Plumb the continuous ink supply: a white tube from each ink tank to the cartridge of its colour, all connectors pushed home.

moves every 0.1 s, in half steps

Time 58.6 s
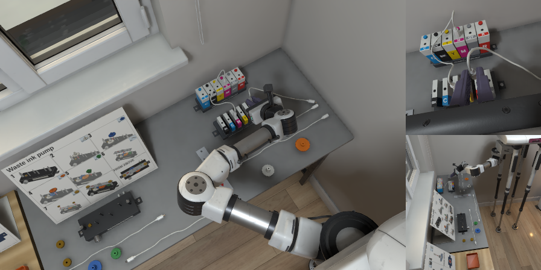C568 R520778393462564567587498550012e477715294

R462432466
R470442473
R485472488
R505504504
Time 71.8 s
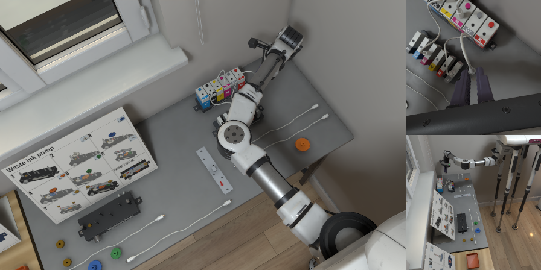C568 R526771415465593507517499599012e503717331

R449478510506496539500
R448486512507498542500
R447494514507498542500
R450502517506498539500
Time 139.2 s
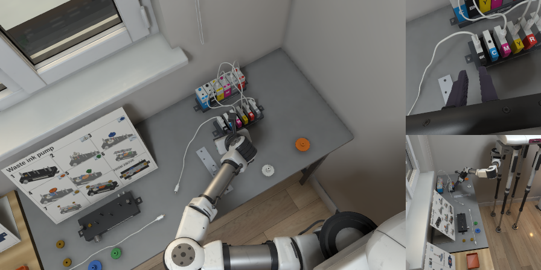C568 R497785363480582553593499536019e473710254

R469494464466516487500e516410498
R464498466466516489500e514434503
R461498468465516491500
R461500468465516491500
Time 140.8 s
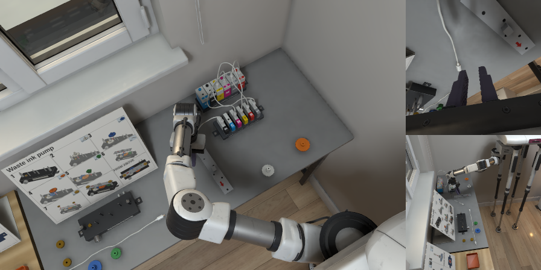C568 R465790338496591458599500489019e476697279

R465530486465516506500e509528564
R465530484467516507500
R467530485469514507500
R472528485476512508500
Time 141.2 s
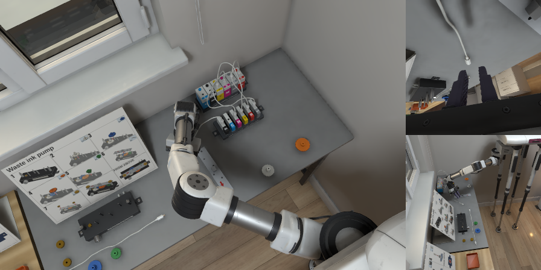C568 R458797334487578439598499478019e478704292

R478524485483510506500
R488518487490506505500
R495510491
hold
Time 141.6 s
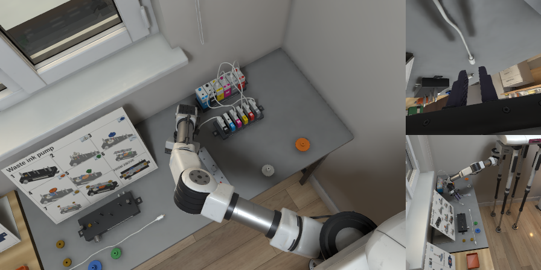C568 R455800332482574435597500474019e478708295

R499502497
hold
hold
R499504497
R497510492
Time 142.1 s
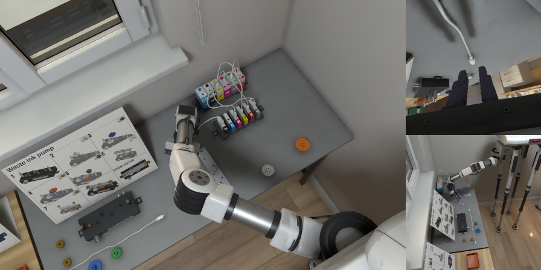C568 R455800331482574435597500474019e478708294

R494520483500502500500
R491528475501504498500
R488534470501504498500
R489536468498504499500
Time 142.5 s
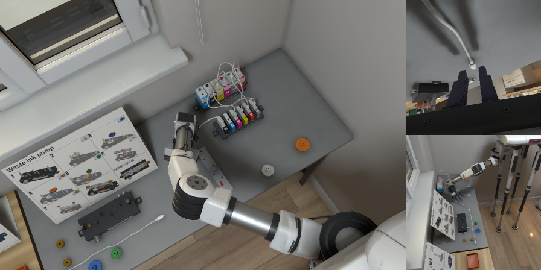C568 R453806327482574436596500472019e477710291

R492532471e490528477
R494526476e491526475
R495516485
R497508492
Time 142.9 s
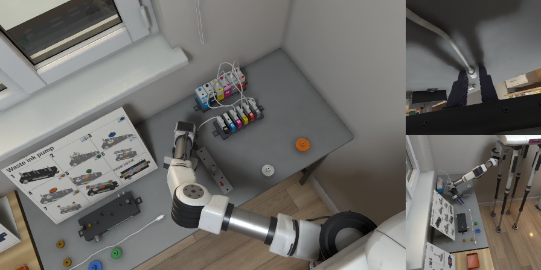C568 R452811322481574435596499471019e475715287

R499504497
R499504497500500500481
hold
hold
hold
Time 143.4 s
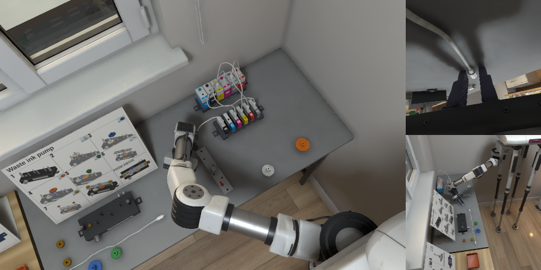C568 R452811322481574435596500471017e475715287

hold
hold
hold
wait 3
R501496498505500498500
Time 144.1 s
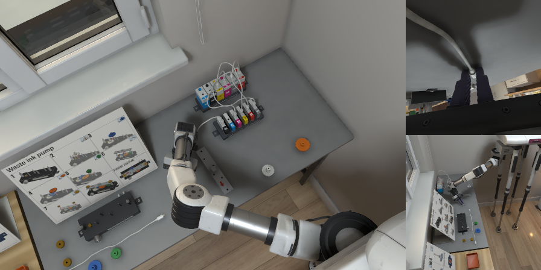C568 R452811321481574435596500471011e475715287

R502486501510500497500
R508466512517500494500
R516450526525502491500
R524438544532502489500
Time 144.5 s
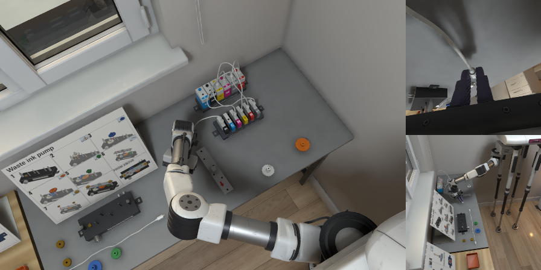C568 R454803325484584447595499470011e474709280

R531432557535502488500e501450460
R538430567537502487500e502456467
R541430572537502487500e502464467
R541430572537500487500e502474468
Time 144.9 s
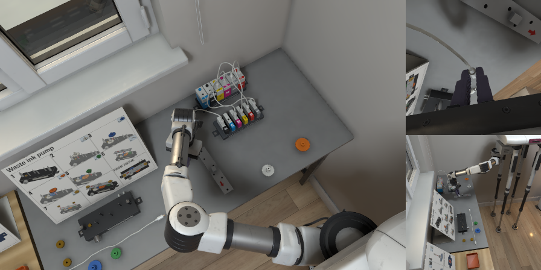C568 R461790338490595469595500469011e474700272

R541430572537500487500e501484470
R540436574537502487500e501490475
R538442577538502485500e500498485
R536450583538502485500
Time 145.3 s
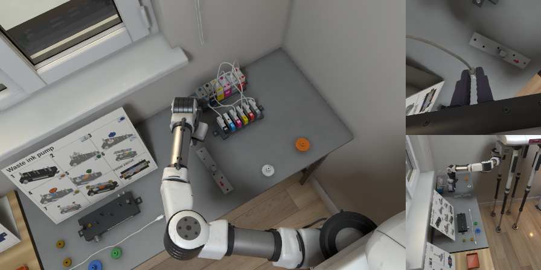C568 R470774356501600500595499468011e475697268

R532458588537502487500
R531468592537502487500
R532476594538502485500e494534510
R530484593538502485500e494538515
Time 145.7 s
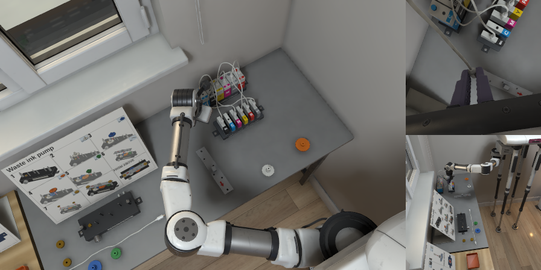C568 R476768373510597523594499466011e473703269

R529492595537502487500e495548519
R529502595537502487500e496554522
R527508595538502485500
R522514590538502485500
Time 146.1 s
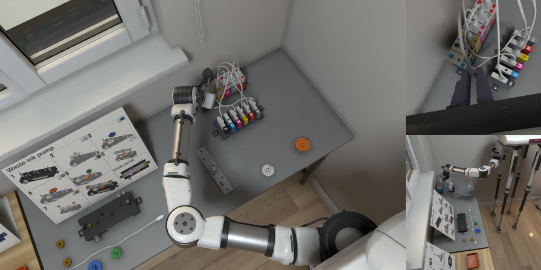C568 R482767395521583551593498464011e472714274

R515520581536502486500
R510528568530502488500e506572517
R505536553525500491500e508562514
R503538536517500496500
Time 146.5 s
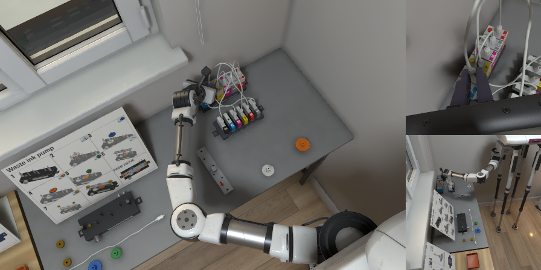C568 R484772408527570566593498463011e473729279

R501536520507500498500
R500524511503500499500
R500516504
hold
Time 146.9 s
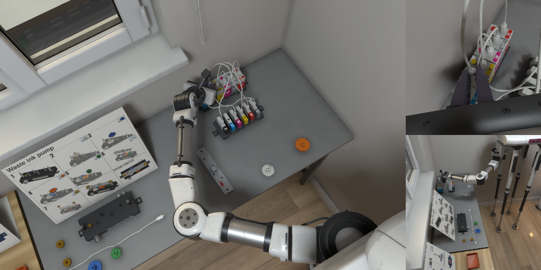C568 R484777411528568568593499463011e474734280

R500504500
hold
R500500500
R500500500
R494508493
R490518487
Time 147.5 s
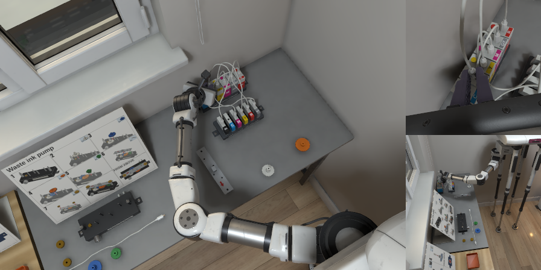C568 R483778410528568568593499463011e475735280

R490522487
R495520490
R504512491
R512506492
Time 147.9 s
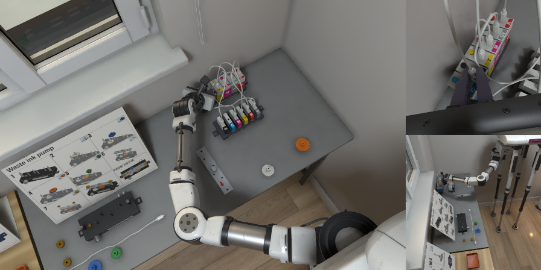C568 R482782408528568568593499463011e475737278

R516500493e497492490
R516500493e497490492
R513500494
R508500497
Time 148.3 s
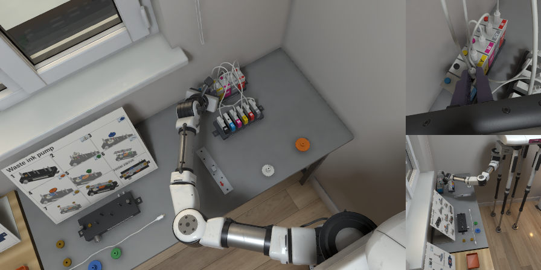C568 R486782406528568568593499463011e474736276

R502492501
R496488505
R491484512
R489484517
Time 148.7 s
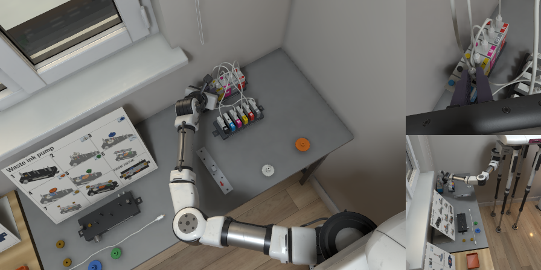C568 R485780407528568568593499463011e474735277

R491488518
R494492515
hold
R501500503
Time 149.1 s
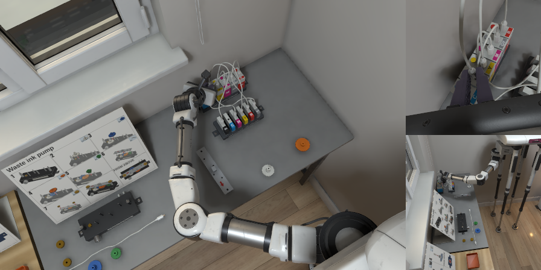C568 R483778410528568568593499463011e475735280

hold
hold
R500506500502500501500
R499514502
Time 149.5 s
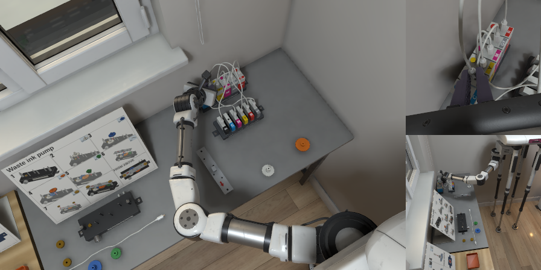C568 R483779410528567569593499463011e475735280

R499518502
R500518500
R500516500e501504503
R500516500e501504503
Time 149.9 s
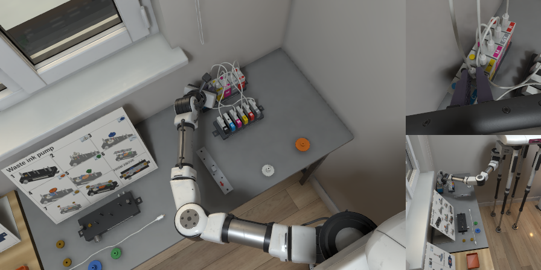C568 R483783411528567569593499463011e475737280

R500514500e501504503
R501520498e501506503
R501524498497502501500
R501526498
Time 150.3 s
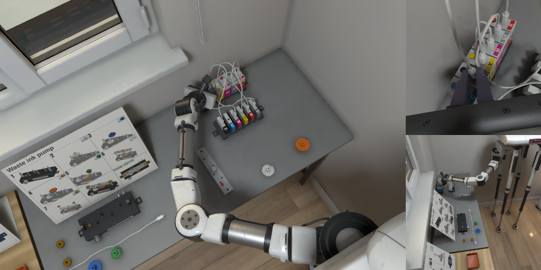C568 R483784411528566570593500463011e475738280

hold
R500518500
R500508500
R500502500498500499500
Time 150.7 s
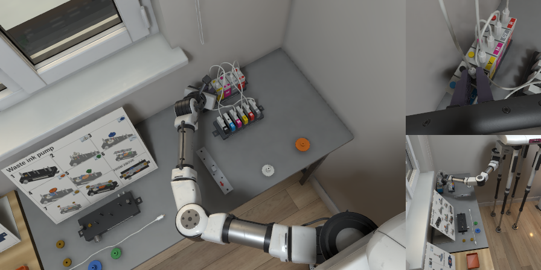C568 R483785411528567569593500463011e475739280

hold
hold
R502502501499500502510
R500502500500500500508
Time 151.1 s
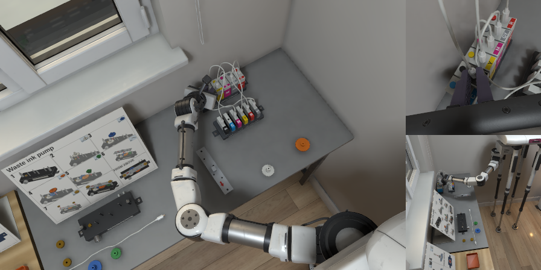C568 R483785411528567569593500463011e475739280

hold
hold
hold
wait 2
R500498496
